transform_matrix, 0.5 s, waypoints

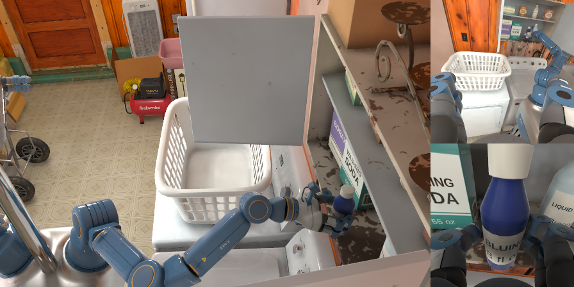R -106 -850 488, 2 -97 -22, -100 -3 4, 43, tips 0 -32 115, 15 34 117, -16 33 117. L 404 101 583, -19 -97 -17, -97 16 18, 115, tips 0 72 116, 15 -71 117, -15 -71 117. Camera -751 -571 1332, 74 2 -67, -4 -100 -7
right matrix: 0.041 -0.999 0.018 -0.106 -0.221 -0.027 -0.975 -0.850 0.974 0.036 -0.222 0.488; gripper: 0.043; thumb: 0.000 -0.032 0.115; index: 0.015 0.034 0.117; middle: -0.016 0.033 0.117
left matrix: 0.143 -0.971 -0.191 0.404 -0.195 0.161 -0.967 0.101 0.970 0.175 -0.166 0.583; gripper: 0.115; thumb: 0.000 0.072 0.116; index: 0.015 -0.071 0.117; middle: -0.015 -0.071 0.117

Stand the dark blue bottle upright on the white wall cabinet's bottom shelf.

right matrix: 0.004 -1.000 0.020 -0.118 -0.181 -0.021 -0.983 -0.906 0.983 0.001 -0.181 0.468; gripper: 0.029; thumb: 0.000 -0.015 0.108; index: 0.015 0.019 0.112; middle: -0.015 0.018 0.111
left matrix: 0.143 -0.971 -0.191 0.404 -0.194 0.162 -0.967 0.102 0.970 0.175 -0.166 0.582
